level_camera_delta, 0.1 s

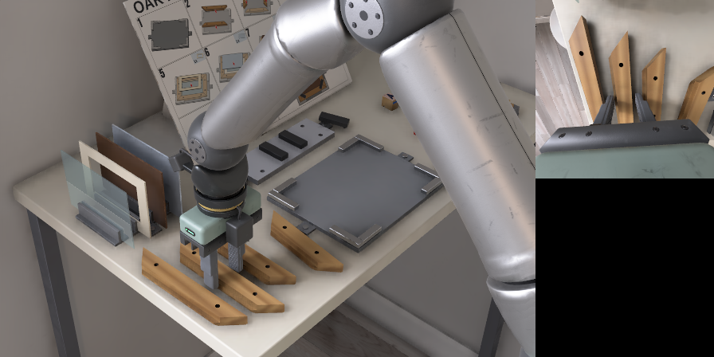R -60 794 850, 0 100 0, 68 0 73, 38. Camera 1665, 0 60 80, 100 0 0

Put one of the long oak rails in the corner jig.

R500500500500500500462
